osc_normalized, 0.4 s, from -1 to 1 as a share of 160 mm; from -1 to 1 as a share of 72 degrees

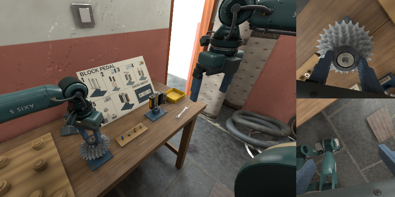R 335 -344 304, 0 0 -100, 0 -100 0, 110. L 478 24 120, 1 0 -100, 61 79 0, 44. Base. Camera 110 -37 508, 75 -34 -56, -41 -91 0

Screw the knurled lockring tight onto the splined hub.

[0.000, 0.000, 0.000, 0.000, 0.000, 0.000, -1.00, 0.000, 0.000, 0.000, 0.000, 0.000, -0.003, 0.02, 0.000, 0.000, 0.000]
